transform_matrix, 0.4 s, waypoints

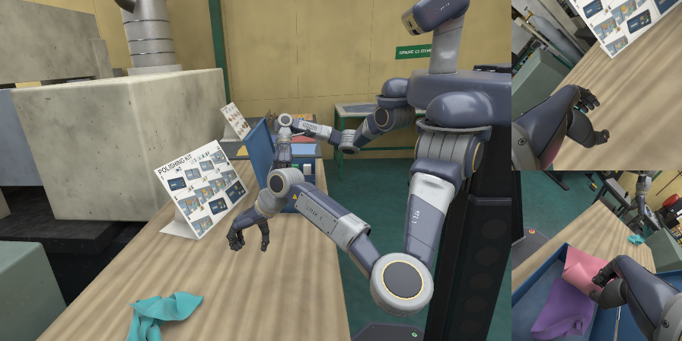R 459 -306 132, 0 0 -100, 0 100 0, 0, tips 14 35 124, 22 50 125, 4 51 126, -12 47 122, -28 49 109. L 525 181 128, 0 0 -100, -96 27 0, 52, tips 15 -13 124, 21 -80 125, 4 -81 125, -12 -81 122, -27 -83 110. Base. Camera 363 849 603, 18 -92 -35, -98 -17 -8
right matrix: -1.000 0.001 0.000 0.459 0.001 1.000 0.000 -0.306 0.000 0.000 -1.000 0.132; gripper: 0.000; thumb: 0.014 0.035 0.124; index: 0.022 0.050 0.125; middle: 0.004 0.051 0.126; ring: -0.012 0.047 0.122; little: -0.028 0.049 0.109
left matrix: -0.271 -0.963 -0.002 0.525 -0.963 0.271 0.001 0.181 0.000 0.002 -1.000 0.128; gripper: 0.052; thumb: 0.015 -0.013 0.124; index: 0.021 -0.080 0.125; middle: 0.004 -0.081 0.125; ring: -0.012 -0.081 0.122; little: -0.027 -0.083 0.110
base: 0.000 0.000 0.000

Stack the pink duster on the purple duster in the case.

right matrix: -1.000 0.001 -0.001 0.459 0.001 1.000 -0.002 -0.351 0.001 -0.002 -1.000 0.092; thumb: 0.017 0.055 0.117; index: 0.020 0.039 0.121; middle: 0.005 0.045 0.122; little: -0.027 0.049 0.109
left matrix: -0.271 -0.963 -0.002 0.525 -0.963 0.271 0.000 0.181 0.001 0.002 -1.000 0.128; index: 0.021 -0.081 0.126
